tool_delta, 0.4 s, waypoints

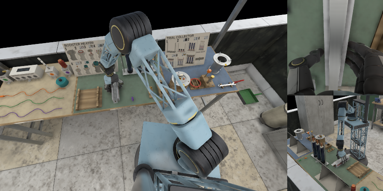R -258 900 565, 1 100 -6, -99 0 -17, 69, tips 0 -48 176, 30 45 178, 0 44 178, -30 45 178. Camera 1688, 0 88 47, 100 0 0

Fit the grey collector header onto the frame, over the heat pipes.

R500500500500500500490t500507500i500493500m500493500r500493500
